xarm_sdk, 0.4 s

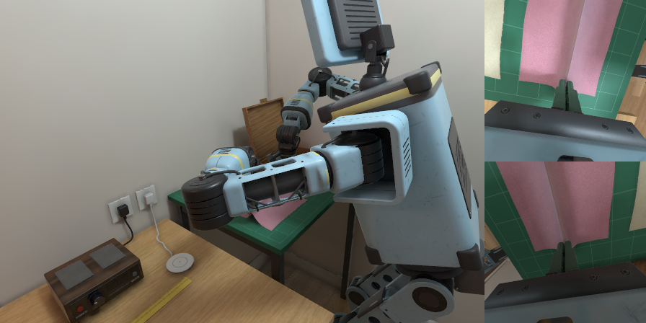R 380 -39 905, 1 1 -100, 100 -7 1, 2. L 397 167 905, -2 -27 -96, -100 8 -1, 2. Base. Camera -94 843 1411, 58 -73 -37, -80 -60 -6
right.set_servo_cartesian([379.7, -39.4, 904.6, 179.7, -0.4, 85.9])
right.set_gripper_position(19)
left.set_servo_cartesian([397.3, 167.1, 905.4, -179.6, -15.5, -94.6])
left.set_gripper_position(18)
base.move(0.0, 0.0, 0.0)

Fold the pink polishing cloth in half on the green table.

right.set_servo_cartesian([433.7, -56.7, 967.2, 179.8, -0.3, 85.9])
right.set_gripper_position(40)
left.set_servo_cartesian([449.3, 152.6, 966.7, -179.8, -15.4, -94.5])
left.set_gripper_position(33)
base.move(-0.1, 0.0, 0.0)
